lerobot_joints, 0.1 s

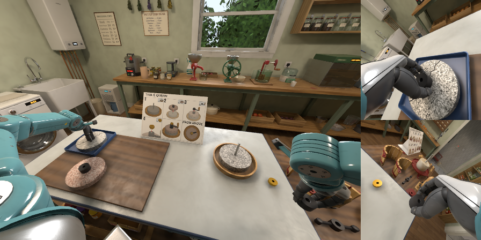R joints 114 25 -114 111 80 -101 146, 459 -178 178, 0 0 -100, 43 -90 0, 33, tips 15 22 124, 23 70 125, 6 71 125. L joints 82 92 -109 58 -102 34 -131, 310 809 63, 0 0 -100, -41 -91 0, 40, tips 16 -19 125, 25 -74 126, 5 -73 126. Torso joints 347. Base. Head 32 34. Camera 130 47 562, 70 44 -56, 53 -85 0
{"right_j1.pos": 113.6, "right_j2.pos": 25.3, "right_j3.pos": -113.7, "right_j4.pos": 110.9, "right_j5.pos": 79.7, "right_j6.pos": -100.7, "right_j7.pos": 146.3, "right_grip.pos": 35, "right_thumb_x.pos": 15.4, "right_thumb_y.pos": 22.1, "right_thumb_z.pos": 124.2, "right_index_x.pos": 23.1, "right_index_y.pos": 70.1, "right_index_z.pos": 125.4, "right_middle_x.pos": 6.0, "right_middle_y.pos": 70.6, "right_middle_z.pos": 125.1, "left_j1.pos": 82.3, "left_j2.pos": 91.8, "left_j3.pos": -108.6, "left_j4.pos": 58.4, "left_j5.pos": -102.1, "left_j6.pos": 33.6, "left_j7.pos": -130.9, "left_grip.pos": 42, "left_thumb_x.pos": 16.4, "left_thumb_y.pos": -18.8, "left_thumb_z.pos": 124.7, "left_index_x.pos": 24.8, "left_index_y.pos": -74.4, "left_index_z.pos": 125.8, "left_middle_x.pos": 4.9, "left_middle_y.pos": -73.5, "left_middle_z.pos": 125.6, "t1.pos": 347.0, "forward.pos": 0.0, "left.pos": 0.0, "turn_left.pos": 0.0, "pan.pos": 31.9, "tilt.pos": 33.9}

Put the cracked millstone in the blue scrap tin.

{"right_j1.pos": 113.8, "right_j2.pos": 25.2, "right_j3.pos": -113.7, "right_j4.pos": 111.0, "right_j5.pos": 79.7, "right_j6.pos": -100.9, "right_j7.pos": 146.4, "right_grip.pos": 19, "right_thumb_x.pos": 17.8, "right_thumb_y.pos": 53.1, "right_thumb_z.pos": 114.2, "right_index_x.pos": 22.0, "right_index_y.pos": 53.2, "right_index_z.pos": 120.4, "right_middle_x.pos": 5.9, "right_middle_y.pos": 54.6, "right_middle_z.pos": 118.9, "left_j1.pos": 82.9, "left_j2.pos": 92.5, "left_j3.pos": -107.5, "left_j4.pos": 59.2, "left_j5.pos": -102.8, "left_j6.pos": 35.0, "left_j7.pos": -131.4, "left_grip.pos": 65, "left_thumb_x.pos": 15.3, "left_thumb_y.pos": -8.9, "left_thumb_z.pos": 124.2, "left_index_x.pos": 23.7, "left_index_y.pos": -85.9, "left_index_z.pos": 125.3, "left_middle_x.pos": 5.8, "left_middle_y.pos": -86.4, "left_middle_z.pos": 125.1, "t1.pos": 347.0, "forward.pos": 0.0, "left.pos": 0.0, "turn_left.pos": 0.0, "pan.pos": 31.9, "tilt.pos": 33.9}
